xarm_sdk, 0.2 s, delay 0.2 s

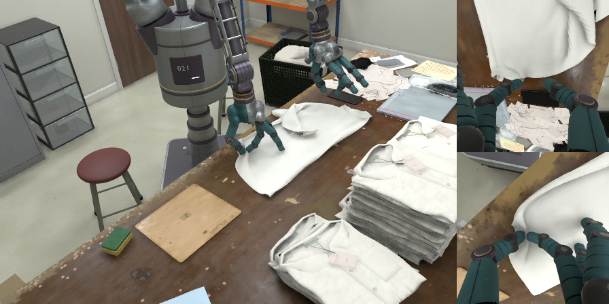R 555 257 789, 1 1 -100, -17 99 1, 0, tips 0 -33 230, 37 128 231, 0 -5 229, -37 128 231. L 257 658 863, 20 17 -97, -74 -62 -26, 53, tips 0 42 232, 37 -164 207, 0 -39 235, -37 -164 207. Camera 1999 247 1851, -80 -4 -60, 2 99 -10
right.set_servo_cartesian([555.4, 257.4, 789.2, 179.4, 0.9, -170.5])
right.set_gripper_position(1)
right.move_thumb(0.0, -33.3, 230.4)
right.move_index(36.8, 128.3, 231.0)
right.move_middle(0.0, -4.7, 229.2)
right.move_ring(-36.8, 127.9, 231.2)
left.set_servo_cartesian([256.7, 657.7, 863.1, -164.9, 0.0, -50.4])
left.set_gripper_position(224)
left.move_thumb(0.0, 42.5, 232.2)
left.move_index(36.8, -163.8, 206.6)
left.move_middle(0.0, -39.1, 234.7)
left.move_ring(-36.8, -163.8, 206.8)

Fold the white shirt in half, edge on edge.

right.set_servo_cartesian([554.4, 259.3, 798.3, 177.9, 1.0, -170.5])
right.set_gripper_position(2)
right.move_thumb(0.0, -15.5, 224.2)
right.move_index(36.9, 124.2, 232.3)
right.move_middle(0.0, -25.5, 217.5)
right.move_ring(-36.9, 124.1, 232.4)
left.set_servo_cartesian([256.7, 657.6, 863.2, -164.9, 0.0, -50.4])
left.move_thumb(0.0, 42.7, 232.1)
left.move_index(36.9, -163.5, 206.2)
left.move_middle(0.0, -39.4, 234.8)
left.move_ring(-36.9, -164.6, 206.0)
